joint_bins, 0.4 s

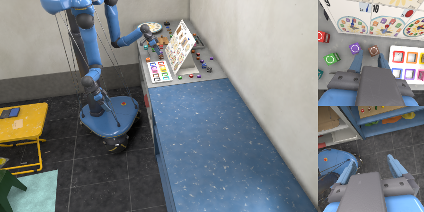R joints 73 -7 120 28 -112 -84, 259 -463 773, 40 16 -90, 38 -93 0, 94. L joints -9 -7 133 -11 -102 22, 444 202 841, 42 13 -90, 31 -95 1, 46. Torso joints 586. Base. Camera 972 -1713 1884, -21 74 -63, 97 24 -4

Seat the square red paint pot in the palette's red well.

128 128 128 128 128 128 255 202 123 132 162 137 61 124 128 128 128 128
